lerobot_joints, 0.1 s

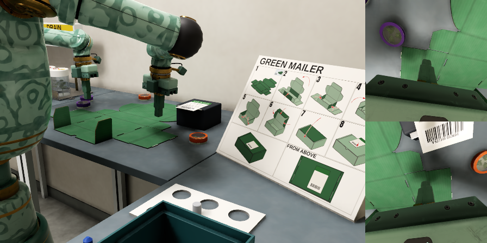R joints 69 40 -83 94 101 -93 85, 468 -185 71, 0 9 -100, -6 -99 -9, 0. L joints 71 37 -85 85 104 -92 71, 494 197 70, -2 -8 -100, -7 -99 9, 0. Torso joints 407. Base. Camera -390 -905 392, 77 56 -30, 59 -81 -1
{"right_j1.pos": 68.7, "right_j2.pos": 39.6, "right_j3.pos": -83.3, "right_j4.pos": 93.8, "right_j5.pos": 100.7, "right_j6.pos": -92.6, "right_j7.pos": 85.0, "right_grip.pos": 0, "left_j1.pos": 71.2, "left_j2.pos": 37.5, "left_j3.pos": -84.8, "left_j4.pos": 85.5, "left_j5.pos": 104.1, "left_j6.pos": -92.0, "left_j7.pos": 71.4, "left_grip.pos": 0, "t1.pos": 407.3, "forward.pos": 0.0, "left.pos": 0.0, "turn_left.pos": 0.0}

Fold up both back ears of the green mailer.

{"right_j1.pos": 66.4, "right_j2.pos": 35.1, "right_j3.pos": -82.8, "right_j4.pos": 82.7, "right_j5.pos": 97.3, "right_j6.pos": -89.7, "right_j7.pos": 77.9, "right_grip.pos": 0, "left_j1.pos": 69.1, "left_j2.pos": 31.5, "left_j3.pos": -84.3, "left_j4.pos": 72.8, "left_j5.pos": 100.7, "left_j6.pos": -89.3, "left_j7.pos": 64.1, "left_grip.pos": 0, "t1.pos": 407.2, "forward.pos": 0.0, "left.pos": 0.0, "turn_left.pos": 0.0}
